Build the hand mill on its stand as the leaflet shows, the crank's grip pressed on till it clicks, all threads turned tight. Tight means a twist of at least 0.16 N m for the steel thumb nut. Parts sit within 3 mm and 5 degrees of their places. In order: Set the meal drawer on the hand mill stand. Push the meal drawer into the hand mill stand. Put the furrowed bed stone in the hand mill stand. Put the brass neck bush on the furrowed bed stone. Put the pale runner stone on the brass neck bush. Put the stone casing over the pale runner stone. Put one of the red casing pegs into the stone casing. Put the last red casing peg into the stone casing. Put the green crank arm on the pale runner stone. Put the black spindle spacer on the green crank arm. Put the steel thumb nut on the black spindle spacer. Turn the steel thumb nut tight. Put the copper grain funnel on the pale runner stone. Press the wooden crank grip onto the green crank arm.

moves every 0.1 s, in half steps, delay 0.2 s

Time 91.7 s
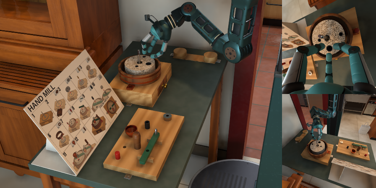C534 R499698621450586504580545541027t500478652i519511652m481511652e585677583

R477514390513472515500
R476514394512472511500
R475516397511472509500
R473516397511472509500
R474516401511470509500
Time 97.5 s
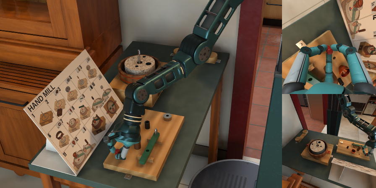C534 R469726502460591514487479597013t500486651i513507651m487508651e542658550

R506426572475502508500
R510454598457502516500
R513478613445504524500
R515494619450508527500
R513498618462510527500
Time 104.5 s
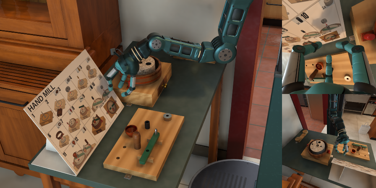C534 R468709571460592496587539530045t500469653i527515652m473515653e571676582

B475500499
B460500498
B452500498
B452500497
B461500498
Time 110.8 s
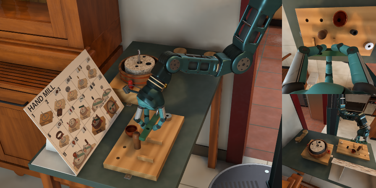C534 R497712521484599495576515563022t500483650i514508650m478513653e580672556

R491472610503500522500
R491474612505500518500
R491474612507502514500
R489472612509502509500
R491472612510502503500
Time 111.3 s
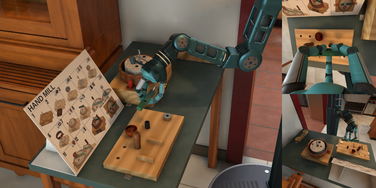C534 R494703549463593495571531563022t500484650i514508650m478513653e591676566

R491470612510502499500
R491470610510502495500
R491470610509502491500
R493470612507502484500
R493470612503502478500
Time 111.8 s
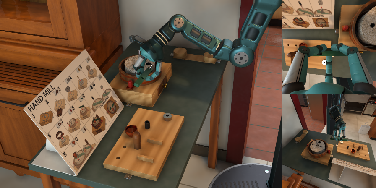C534 R491696579461592503571528564022t500484650i513508650m478513653e585674572

R491470612501500476500
R491472610498500472500
R491474610496500470500
R490480602494500470500
R488488591492500469500
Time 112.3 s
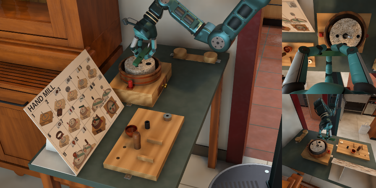C534 R490688611481598505576511565021t500484650i513508650m478513653e564660592

R487494573492500473500
R491498556493500480500
R496500530497500488500
R500498508
hold
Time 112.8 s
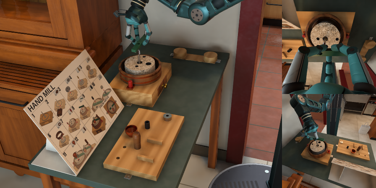C534 R488687630503600498576499564021t500484650i513508650m478513653e552644605

hold
hold
hold
R500510500
R500518500
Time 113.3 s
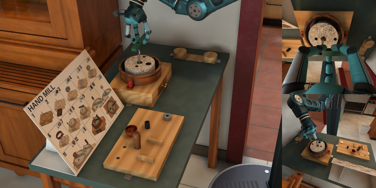C534 R488687631505600498576497564021t500484650i513508650m478513653e551642606

R502522498498500498500
R500520500
R500516500
R500514500
R502512500
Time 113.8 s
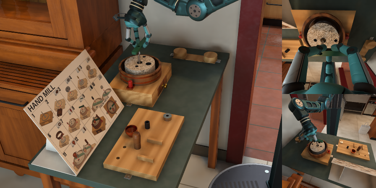C534 R488692631506600497576497565021t500484650i513508650m478513653e551642606

R500510500
R500506500
hold
hold
hold
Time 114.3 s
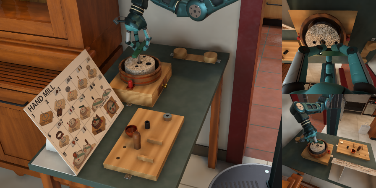C534 R487695631506600497576497564021t500484650i513508650m478513653e551642606

R502514498
R502534498
R502544500
R500538500
R500528500
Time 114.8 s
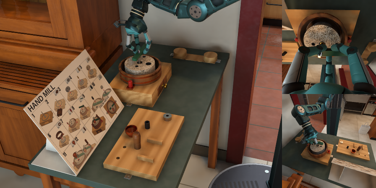C534 R488701631506600497576497564021t500484650i513508650m478513653e552642606

R500520500
R500514500
R500512500
R500506500
hold
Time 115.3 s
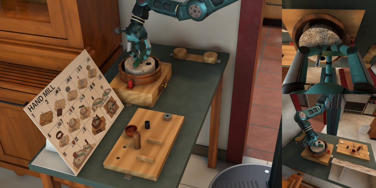C534 R488707631506600497576497564021t500484650i513508650m478513653e551642606

hold
R500504500t500503499i495497497m515491493
Rt500497501i501501500m509495496
Rt500491502i508504502m502499498
Rt500490502i510506503m499501499
Rt500490502i510506502
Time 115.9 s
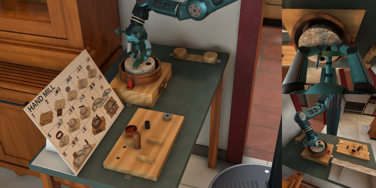C534 R488707631506600497576497564022t500483650i514508650m478513653e551641606

Rt500491502i509505502
R500502500t500491502i509505502m498501500
R500488500t500490502i510506502m497502500
R500468498500500500500t500491502
R503450488503498510500t500499500i502501500
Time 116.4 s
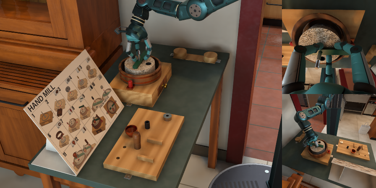C534 R488707631506600497576497565038t500472652i523514652m476514652e551642606

R507442478507498518500t500503499i497498500
R514440465508498527500t500508499i495497499m504498500
R515442453510500533500i495497500
R516450439512498539500t500505500i495497500m504498500
R517468421511498543500t500503500i496497500
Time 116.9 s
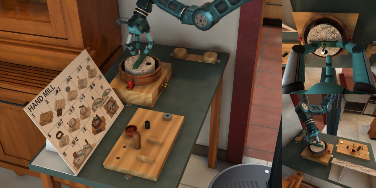C534 R488695628494600501576504565046t500469653i528516653m474515652e558652601

R518486407509498545500t500504499i496497498m505497498
R521506395507496543500t500501500i498499500m501500500
R521522391506496538500
R521536391500496532500
R519544393496496526500
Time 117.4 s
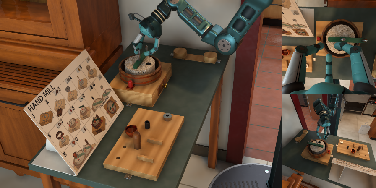C534 R492688607458590510569525568032t500475652i522513652m480512652e579671583

R516548397495494518500
R514550399493494510500
R514552399492494502500
R514552401490494495500
R514550403489494487500
